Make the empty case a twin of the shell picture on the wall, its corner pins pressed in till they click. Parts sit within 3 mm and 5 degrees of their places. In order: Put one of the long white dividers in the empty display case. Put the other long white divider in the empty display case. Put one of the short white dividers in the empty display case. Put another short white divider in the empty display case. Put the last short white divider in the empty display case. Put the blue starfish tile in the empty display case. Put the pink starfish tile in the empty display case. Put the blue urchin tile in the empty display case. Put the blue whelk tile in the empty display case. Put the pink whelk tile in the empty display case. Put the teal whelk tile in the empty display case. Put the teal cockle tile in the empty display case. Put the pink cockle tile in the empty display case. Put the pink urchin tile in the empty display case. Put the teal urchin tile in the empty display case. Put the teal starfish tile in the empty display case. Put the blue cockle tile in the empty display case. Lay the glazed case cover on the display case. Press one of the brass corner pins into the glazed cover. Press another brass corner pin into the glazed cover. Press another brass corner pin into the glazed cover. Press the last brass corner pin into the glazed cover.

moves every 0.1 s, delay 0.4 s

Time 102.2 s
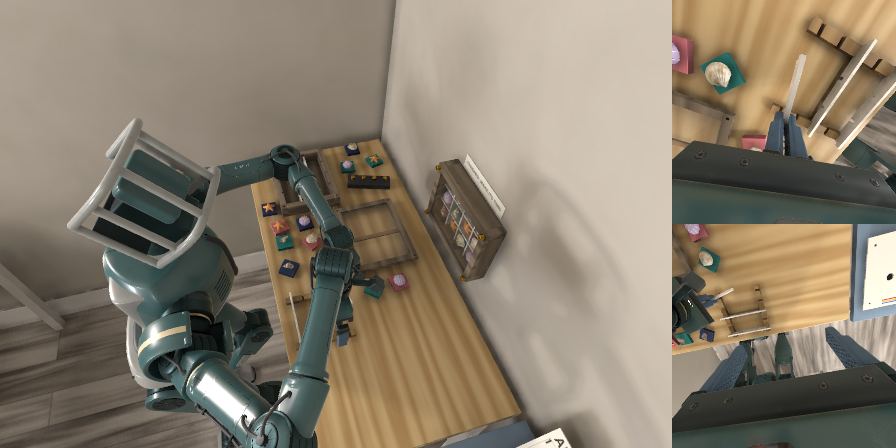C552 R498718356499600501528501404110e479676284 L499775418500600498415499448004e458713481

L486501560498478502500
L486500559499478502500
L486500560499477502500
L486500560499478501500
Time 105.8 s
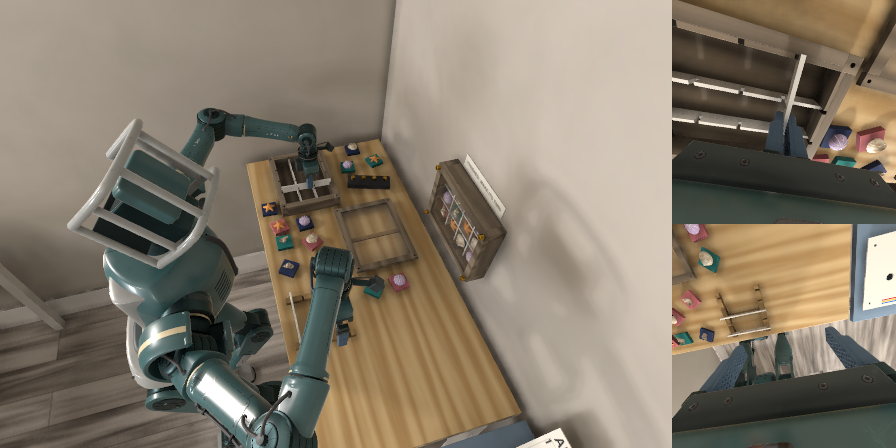C552 R498718356499600501528501404110e479676284 L474781517499599490529491405004e401712517

L501502500
L501502500
L501504500
L501506500
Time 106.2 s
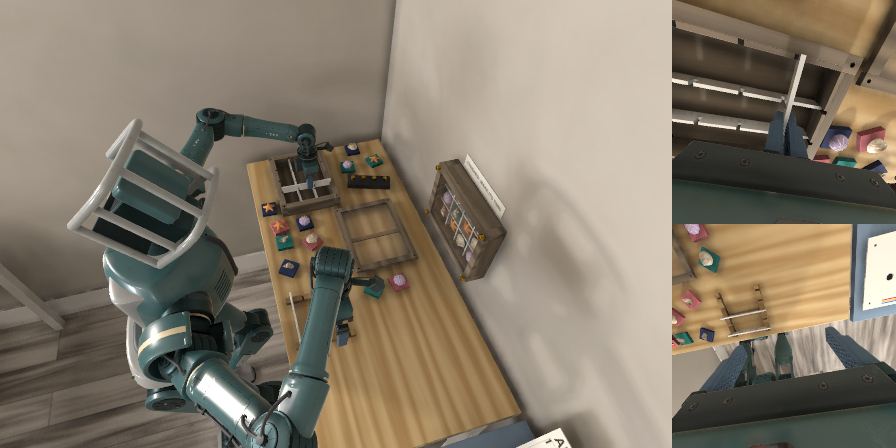C552 R498718356499600501528501404110e479676284 L474782517502599490528490405004e399713517

L501506500
L501505500
L501504501
L501503501
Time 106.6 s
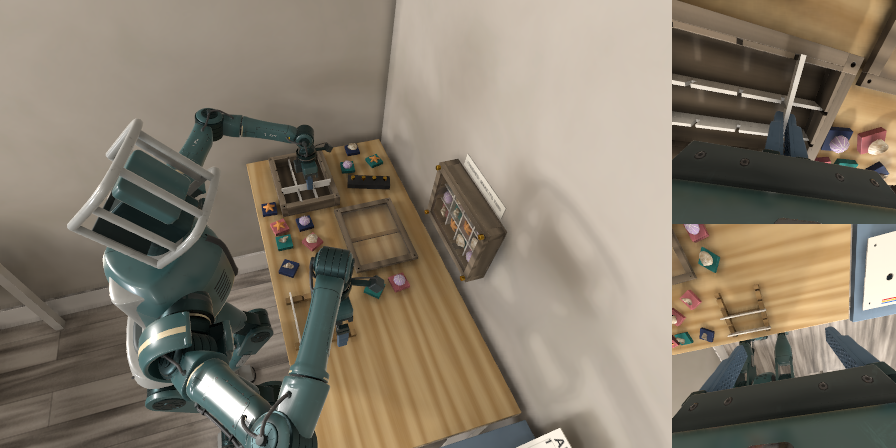C552 R498718356499600501528501404110e479676284 L474783517503599490528489405004e399713517

L501502502
L500501503
L500501504
L500501504
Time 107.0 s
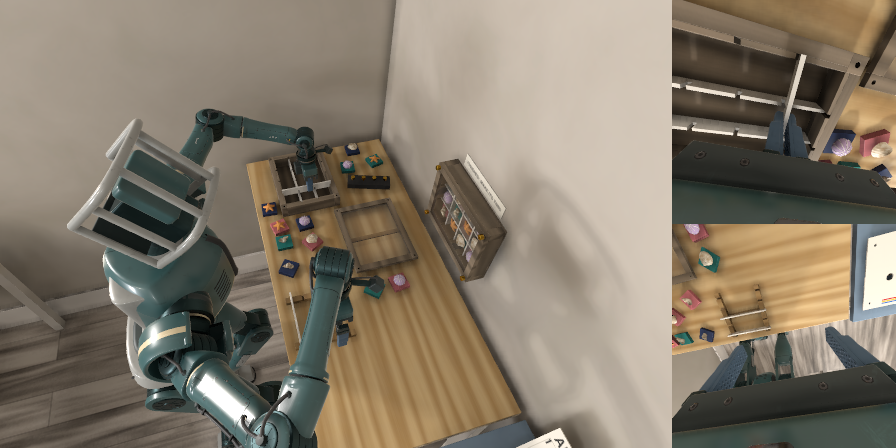C552 R498718356499600501528501404110e479676284 L474785517503599490528489404004e399713517

L500500503501499500500
hold
L501501502505500501500
L501502501508500502500
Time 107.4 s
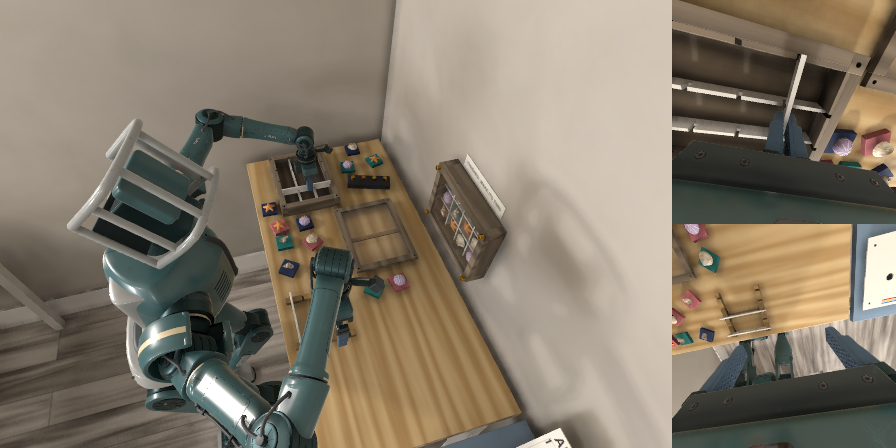C552 R498718356499600501528501404110e479676284 L474785518503599490527489404004e399713517

L501503501507500502500
L501504500504500501500
L500505500
L500505500501500500500
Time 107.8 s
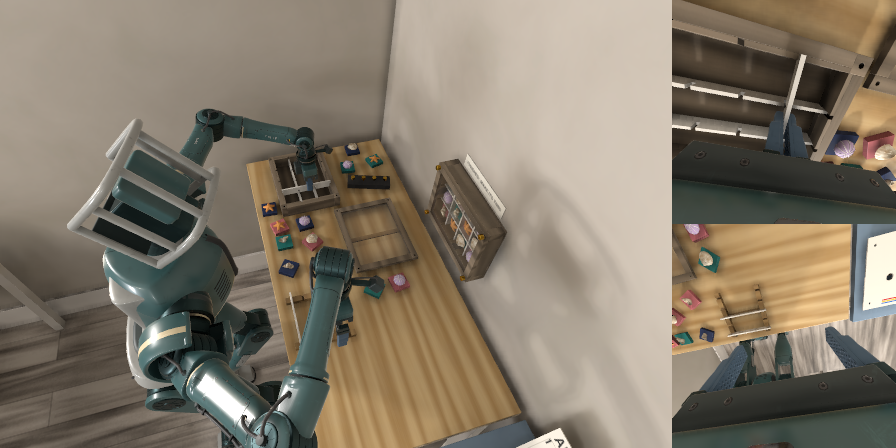C552 R498718356499600501528501404110e479676284 L474785518502600496528495404004e400713517

L500504500
hold
L500500500
hold
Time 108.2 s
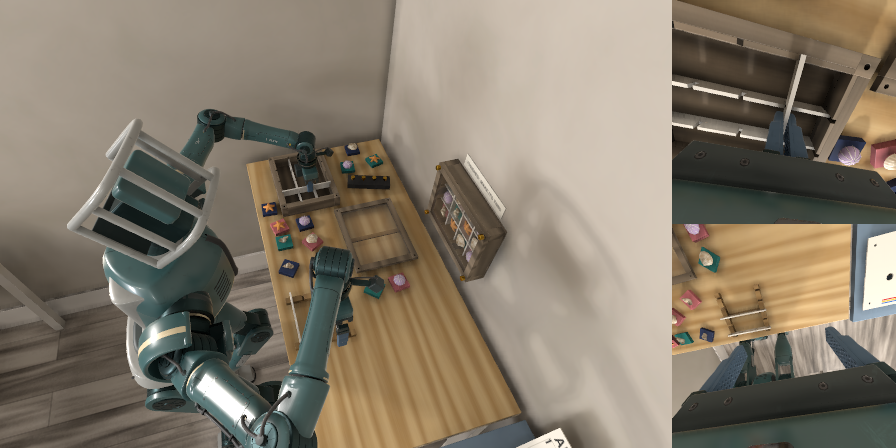C552 R498718356499600501528501404110e479676284 L474787518501600500528499404004e400714517

hold
L500501500500500502500
L499501500499500504500
L500502500
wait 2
L502501501
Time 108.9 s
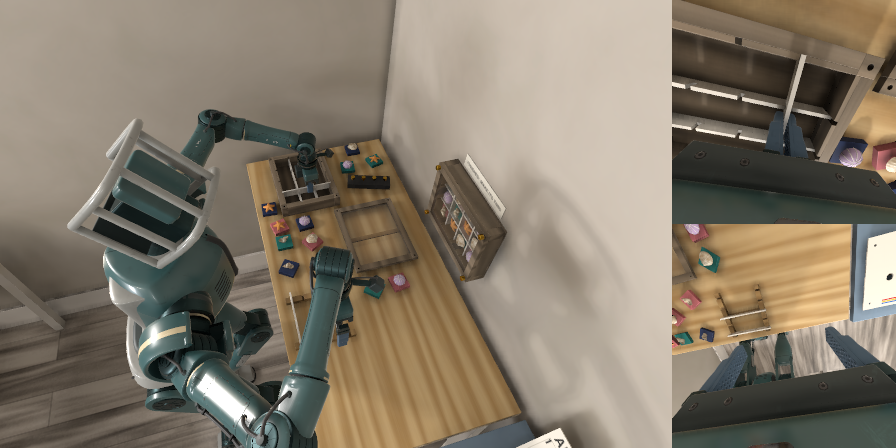C552 R498718356499600501528501404110e479676284 L474787518499600499528500404004e402714517

hold
L502501501500500499500
L501502500501500498500
L501503500501500497500
hold
L501502500
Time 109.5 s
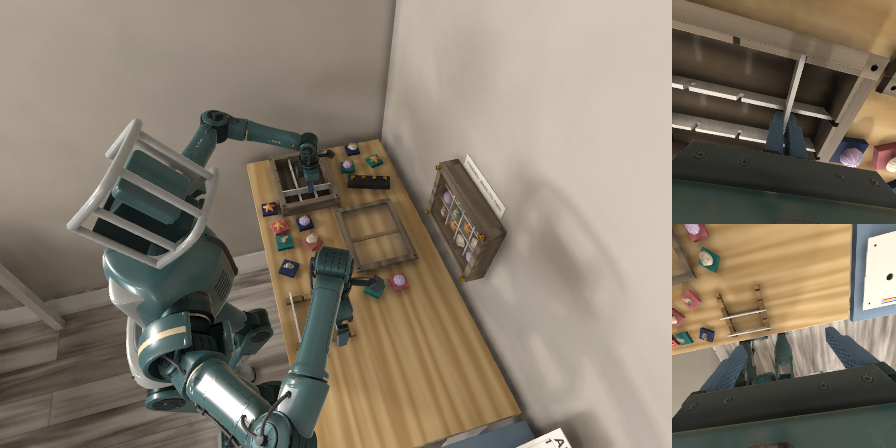C552 R498718356499600501528501404110e479676284 L474788518497600499528499404004e402714517

hold
hold
hold
L501504500
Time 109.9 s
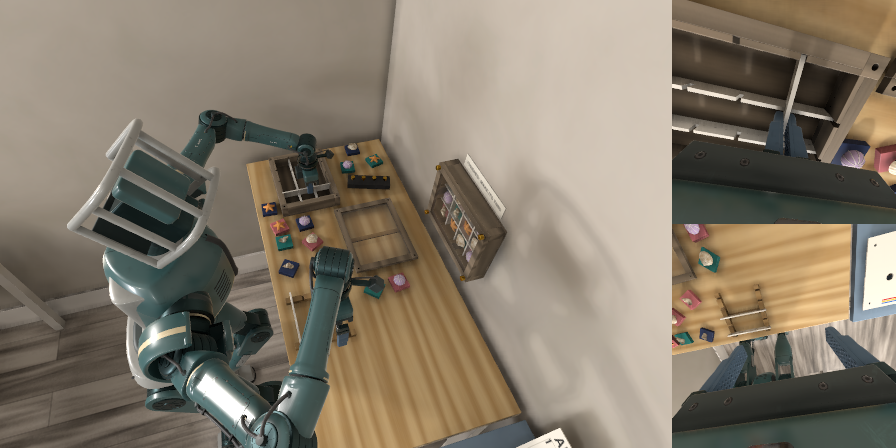C552 R498718356499600501528501404110e479676284 L474788518500600500528500404004e401714517

L501507500e502497500
L501508500e502497500
L501505500e501499500
Le500501500
L501501500500500500500
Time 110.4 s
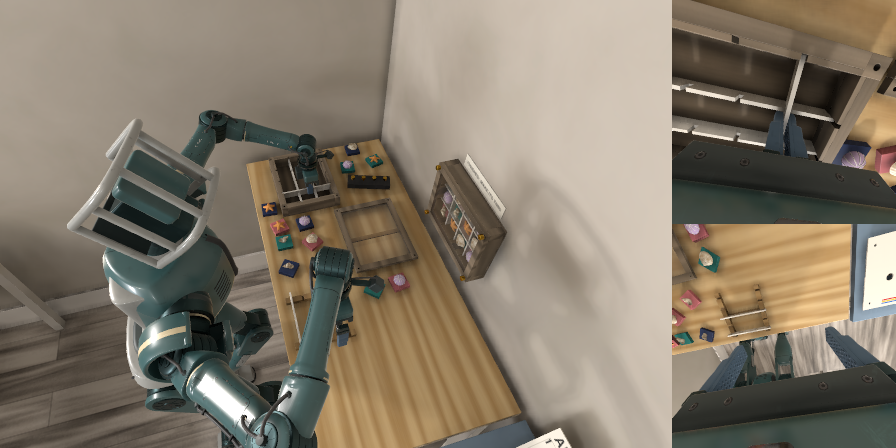C552 R498718356499600501528501404110e479676284 L474790518500600500528500404004e402714517

hold
hold
L501501500500500500516
hold
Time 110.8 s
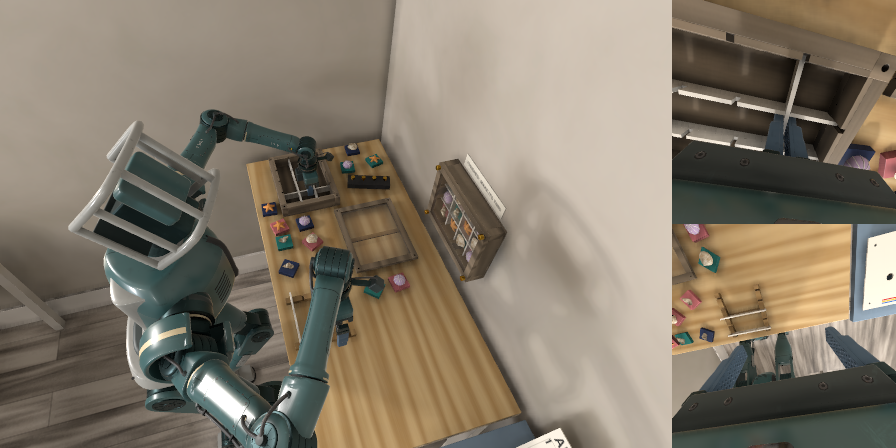C552 R498718356499600501528501404110e479676284 L474791518500600500528500404004e402714517

hold
hold
hold
hold
hold
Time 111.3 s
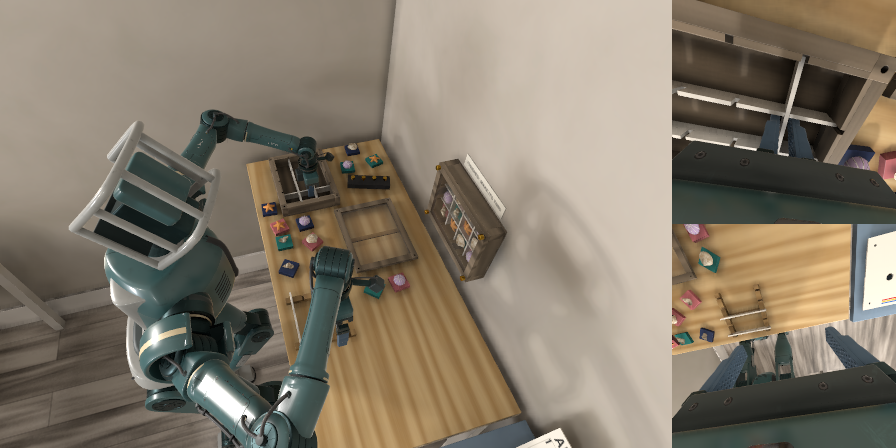C552 R498718356499600501528501404110e479676284 L474792518500600500528500404020e402714517

L499486500
L500473498500501500500
L502463485500505499500
L503465470500511500504
L505477454500516500500
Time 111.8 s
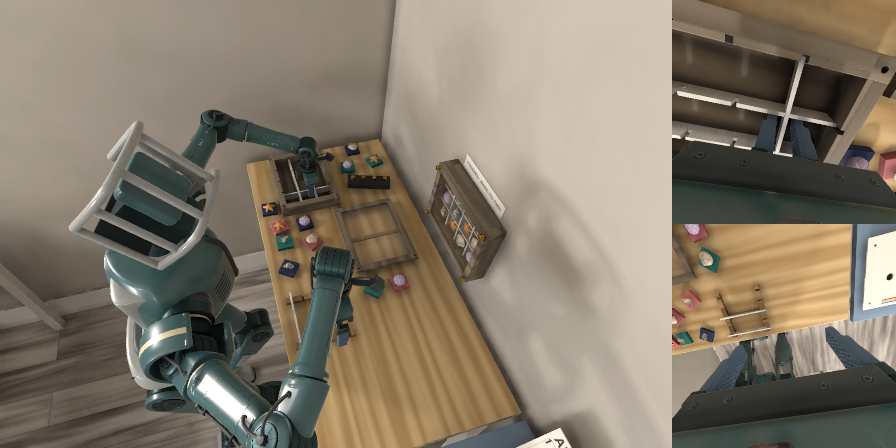C552 R498718356499600501528501404110e479676284 L474790518500600500528500404020e402714517

L505492444500520501500
L505500439500522501500
L506501438500522500500e527498495
L506501438499522500500
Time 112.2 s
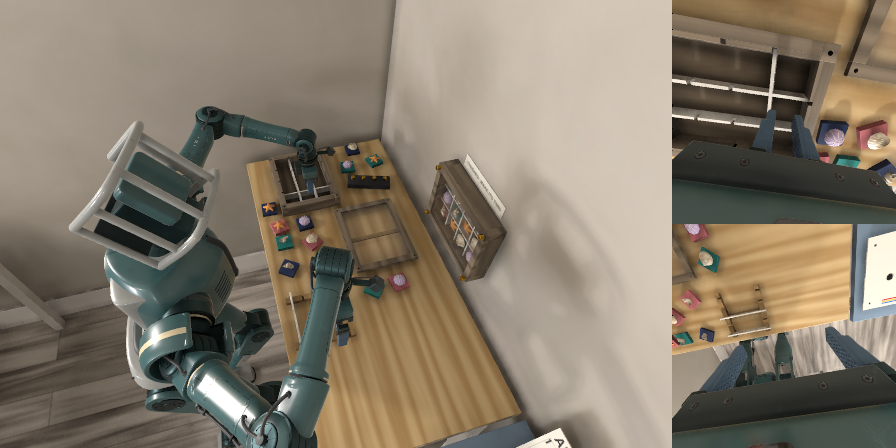C552 R498718356499600501528501404110e479676284 L475776504501600500511500401024e401711517

L506500438499522500500
L505501438500522500500
L505501438500522500500
L505501439500522500500
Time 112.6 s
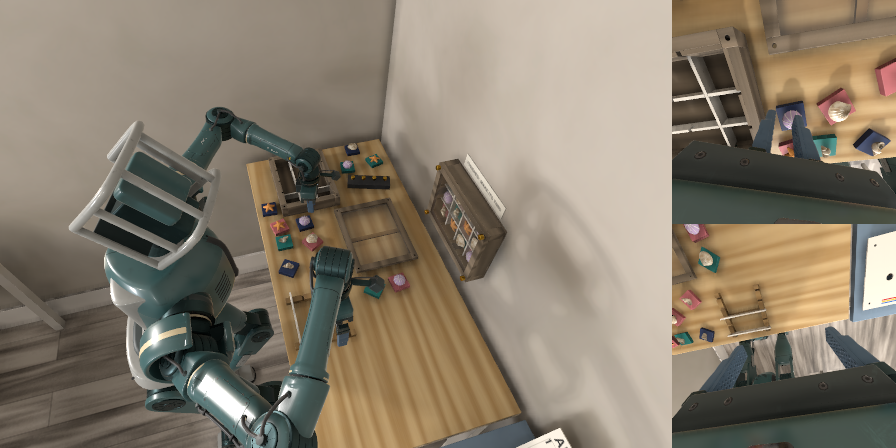C552 R498718356499600501528501404110e479676284 L478777479500600500479500402024e411710515

L506500439499522500500e544499476
L506500439499522500500e544499472
L506500439500522500500
L505500439500522500500
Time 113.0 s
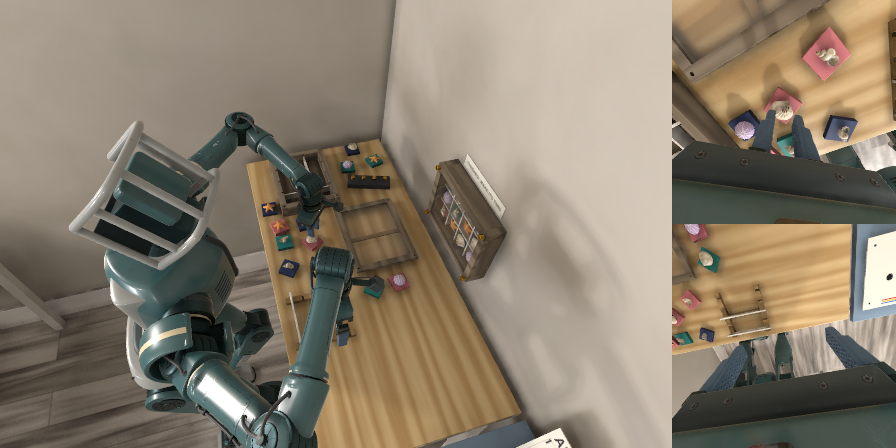C552 R498718356499600501528501404110e479676284 L481777453500600501449501414024e428712509

L505501439500522500500
L505501439499522500500
L506501439499522500500
L506500439500522500500
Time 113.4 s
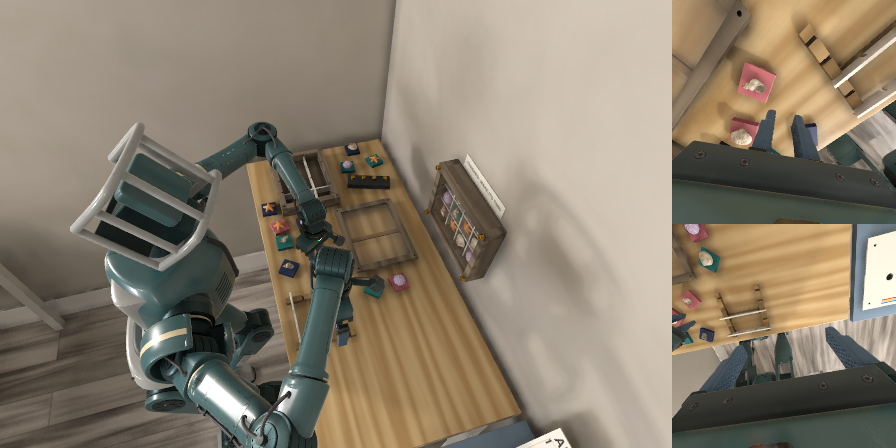C552 R498718356499600501528501404110e479677284 L484777428500600501425501434024e447712495

L506501442500521499500
L504505455499516499500
L503509471499511500500
L502507487500505500500
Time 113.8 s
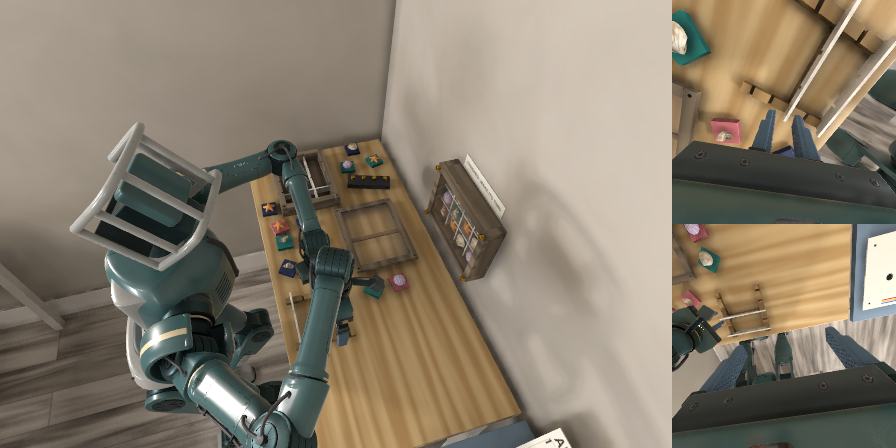C552 R498718356499600501528501404110e479677284 L486777402500600501408500461024e461714475

L501503496
L500500500
hold
hold
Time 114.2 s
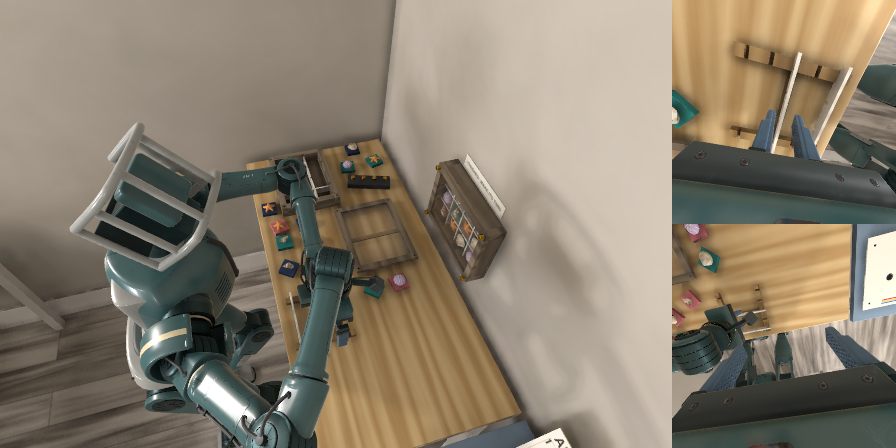C552 R498718356499600501528501404110e479677284 L488780392500600500403500474024e467716463

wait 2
Re501495499 L500509500
L500517500
L499523500
L499523500
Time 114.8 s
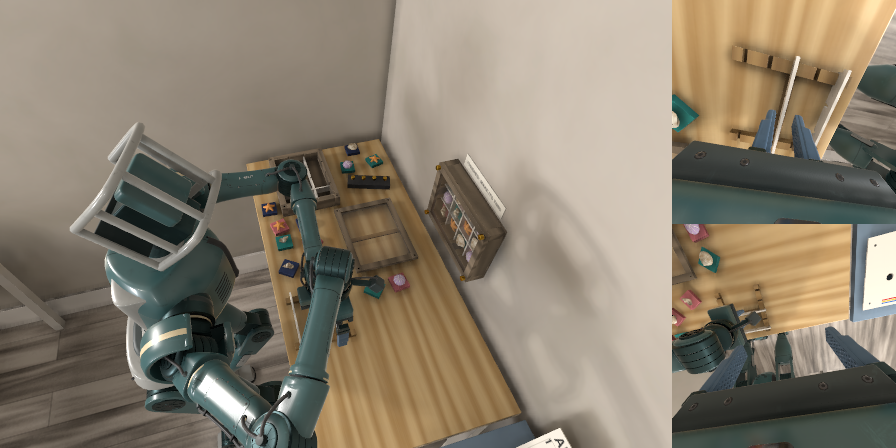C552 R498718356499600501528501404110e479677284 L488780391500600500403500474024e467716463

L500518500
L500512500
L500506500
hold
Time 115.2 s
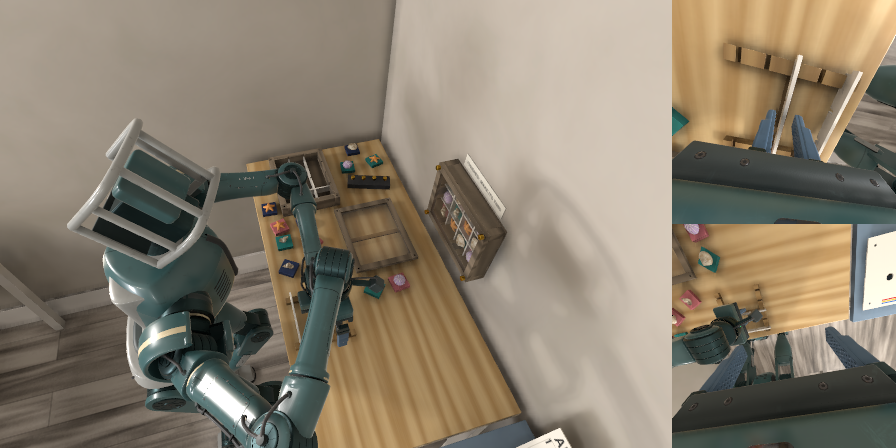C552 R498718356499600501528501404110e479676284 L487788392500600501404500474024e466719462

hold
L500500500499501500476
hold
L500500500500500500500
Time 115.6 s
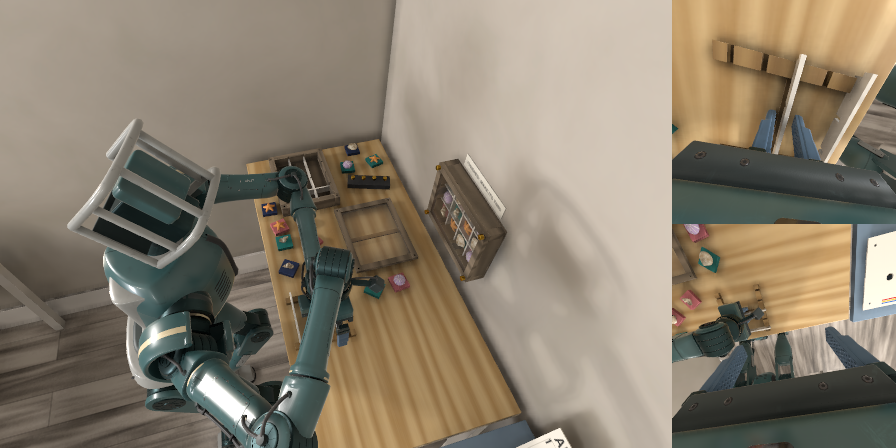C552 R498718356499600501528501404110e479676284 L488791392500600501404500474024e466721461

hold
hold
hold
hold
hold
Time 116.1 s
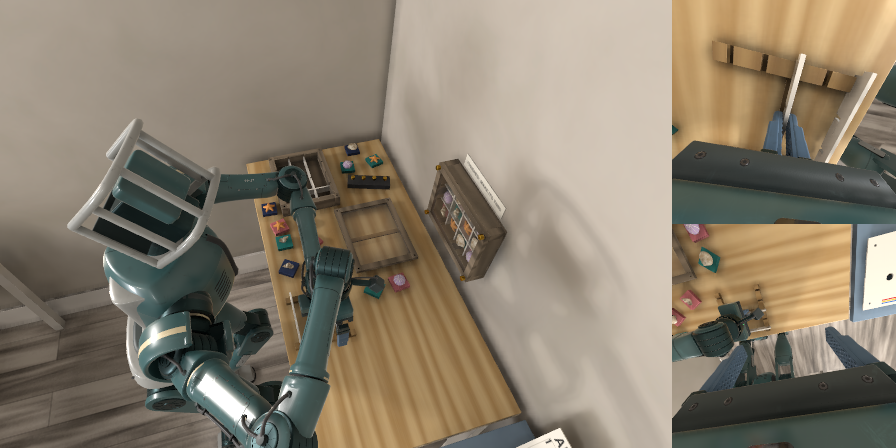C552 R498718356499600501528501404110e479676284 L487791392500600500403500474004e466721462

L500487500
L500474502
L499463510500497500500
L498461521500493500500
L496472537499488500500
L494488550499483501500
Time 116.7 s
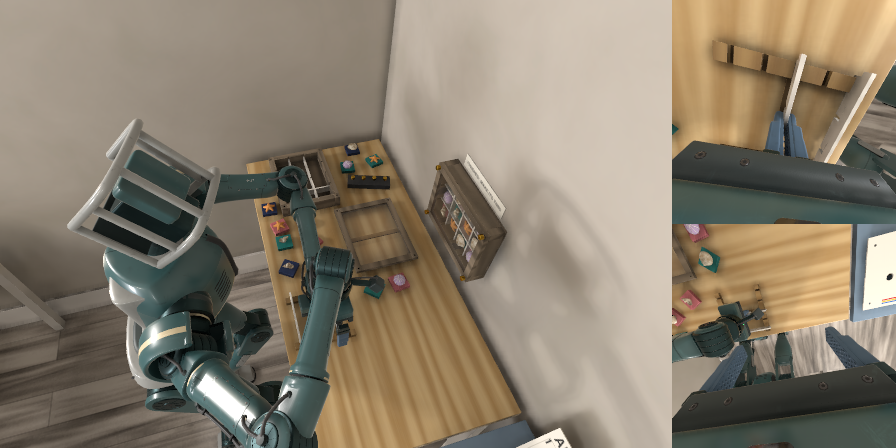C552 R498718356499600501528501404110e479676284 L488786392500600500403500474004e466718463

L493498557499481501500
L493500558499481501500
L493500558499481501500
L493501558499481501500
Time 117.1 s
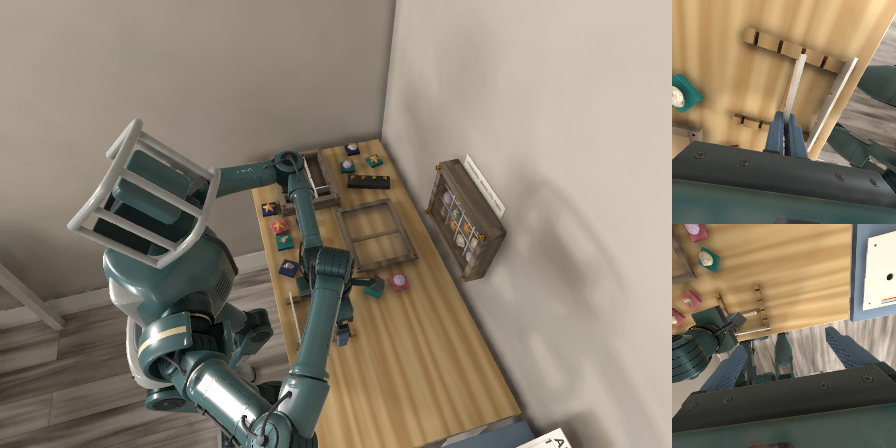C552 R498718356499600501528501404110e479676284 L486775403501600499407501463004e461712477

L494501558499481501500
L494500557499481501500
L493500557499481502500
L493500558499481502500e455495527
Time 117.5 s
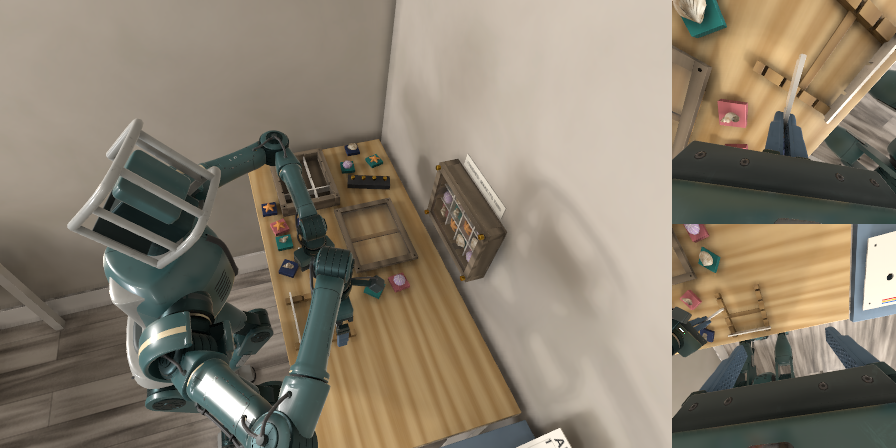C552 R498718356499600501528501404110e479676284 L483775430501600497423499436004e446712497

L494500558499481501500e456496522
L494500558500482501500e460495517
L493501558500482501500
L494501558499481501500
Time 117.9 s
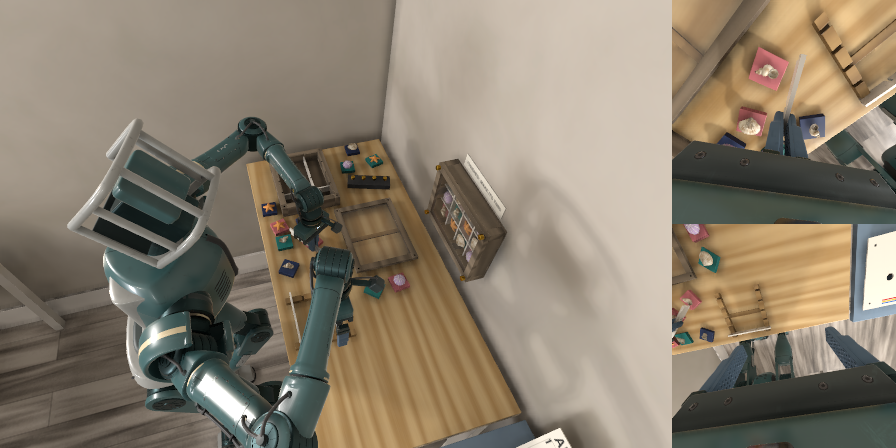C552 R498718356499600501528501404110e479676284 L479775454500600495444495417004e427711509

L494500557499481502500
L494500558499481502500
L494500558500481502500
L493500558500481501500
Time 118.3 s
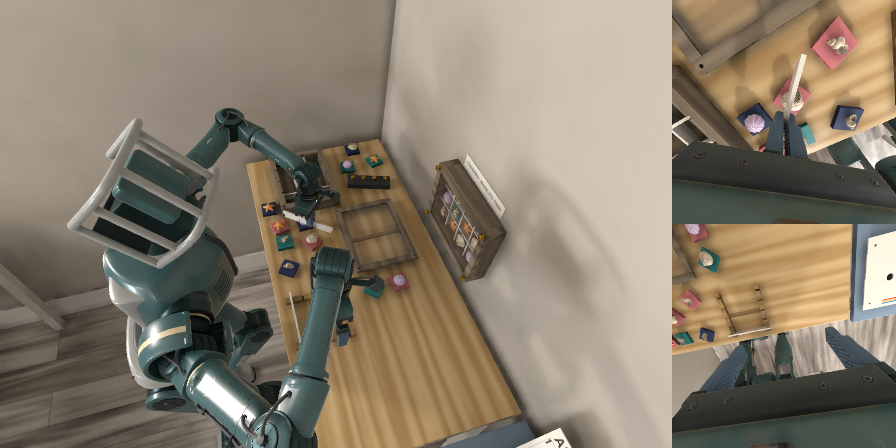C552 R498718356499600501528501404110e479676284 L477775475500600494464494407004e410710516

L494500558500481501500
L493500558499481502500
L493501558499482502500
L494502554500483502500
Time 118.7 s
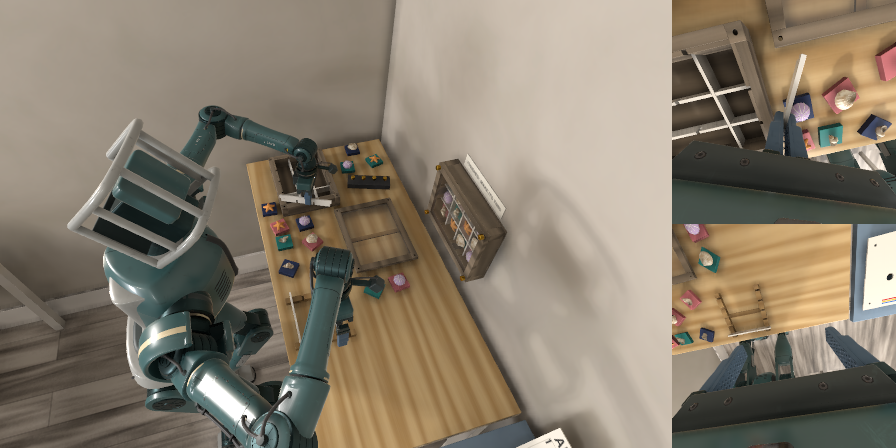C552 R498718356499600501528501404110e479676284 L473775502500600492495492400004e400710517

L496507540500487501500
L498511524500492501500
L499510511
hold
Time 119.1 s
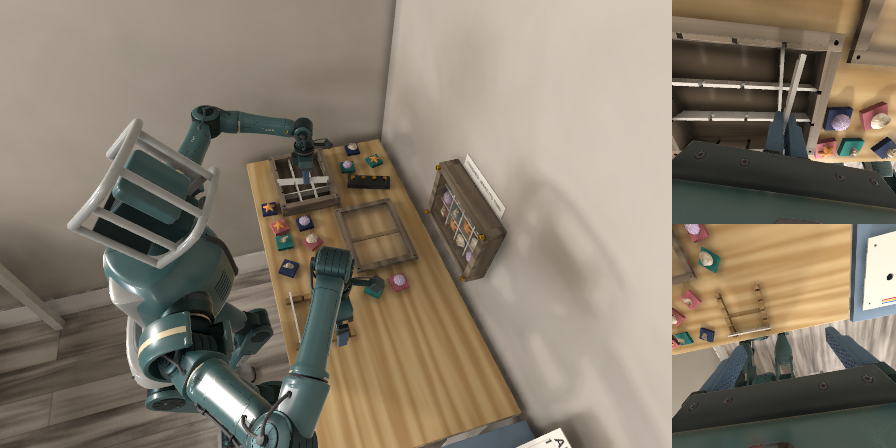C552 R498718356499600501528501404110e479676284 L470775523500599489518490402004e397710517

hold
hold
hold
hold
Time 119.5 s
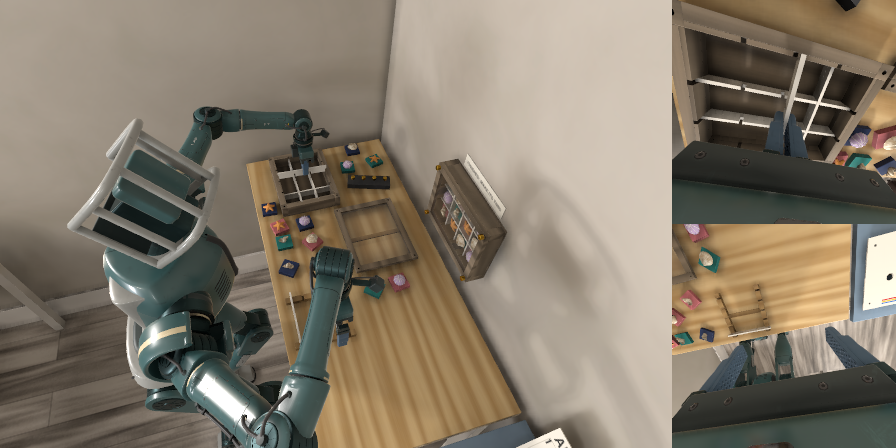C552 R498718356499600501528501404110e479676284 L469779532500599489528490405004e398711517

hold
L500503499
L500507499
L500507499e501499500
L500505500e501497500
L502502501
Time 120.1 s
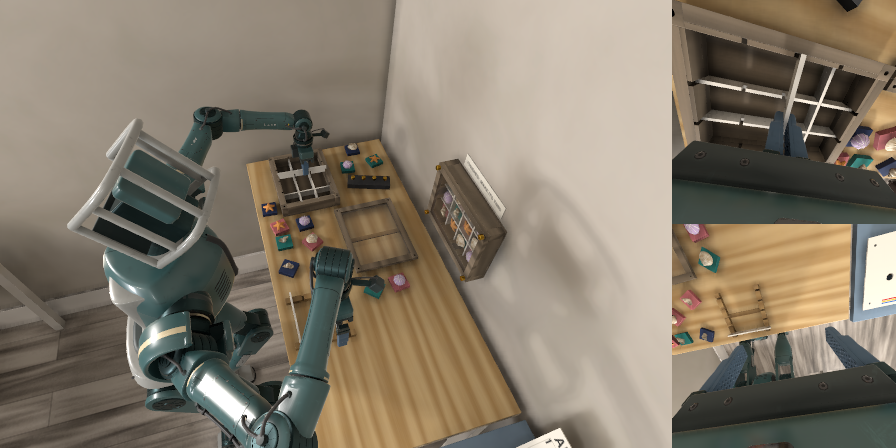C552 R498718356499600501528501404110e479676284 L469779532500599489528490405004e398712517

L502501501
hold
L501501500501500499500
L501501500501500497500
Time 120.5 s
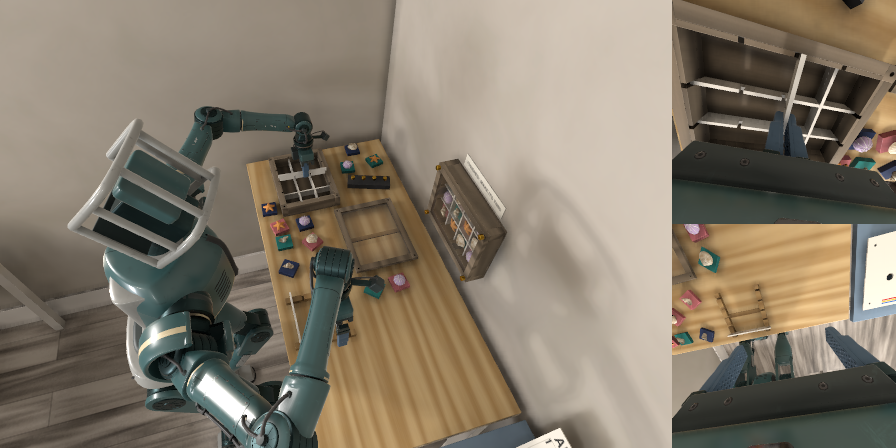C552 R498718356499600501528501404110e479676284 L469781531500599489528490405004e399711517

L500502500501500496500
L500502500
L500502500
L500504500
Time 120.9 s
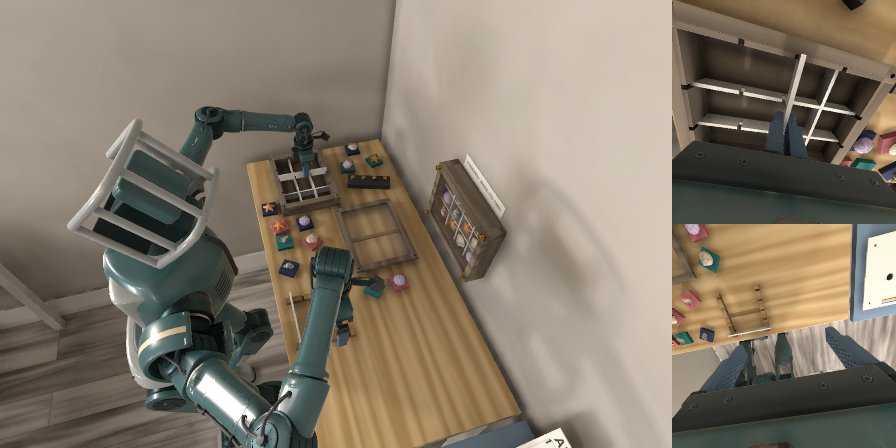C552 R498718356499600501528501404110e479676284 L470781532501600490528490405004e398711517

L500506500
L500506500
L500505500
L500504500
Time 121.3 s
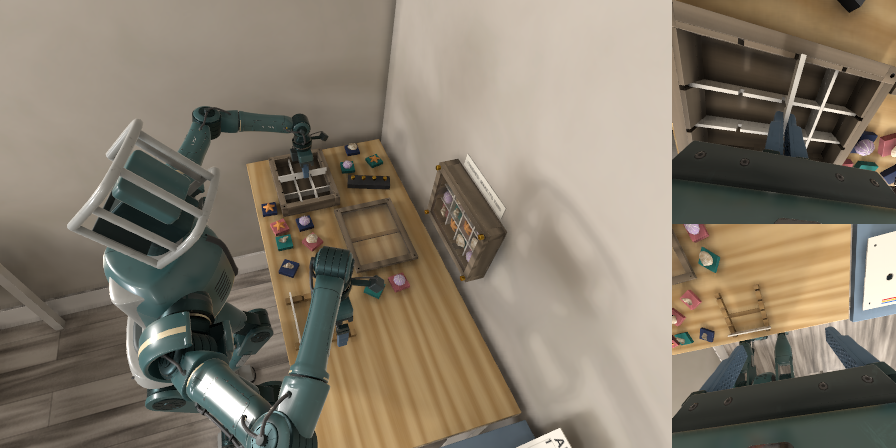C552 R498718356499600501528501404110e479676284 L470783532504600491528490404004e397711517

L500503500
L500501502
L499501503
L499501504
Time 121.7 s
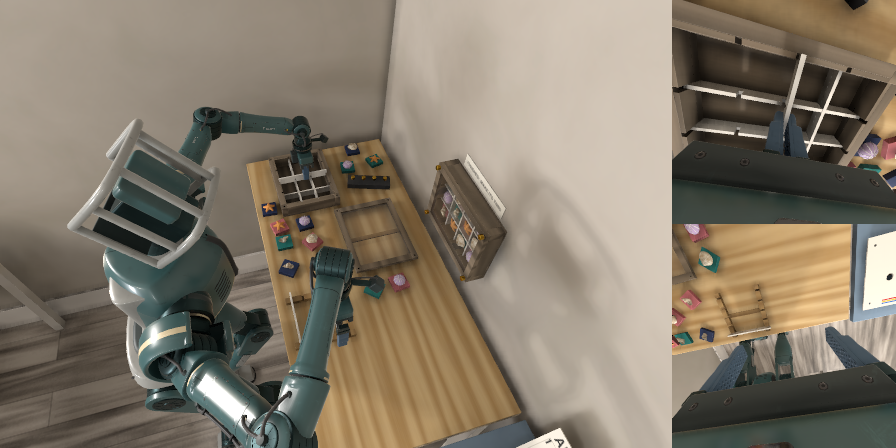C552 R498718356499600501528501404110e479676284 L470785531503600491528490404004e398712517

L499500503
hold
hold
L500500502504500501500
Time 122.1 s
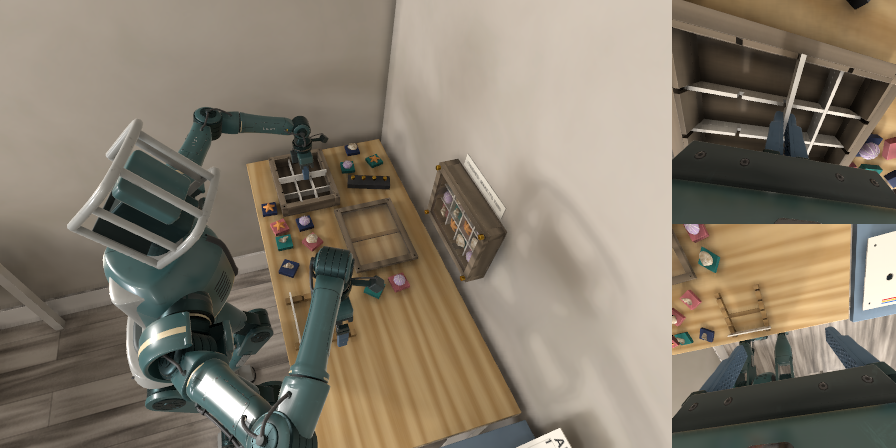C552 R498718356499600501528501404110e479676284 L470785532503599490528490404004e398712517

L500501501508500502500
L500503501508500502500
L500505500505500501500
L499505500
L499505500
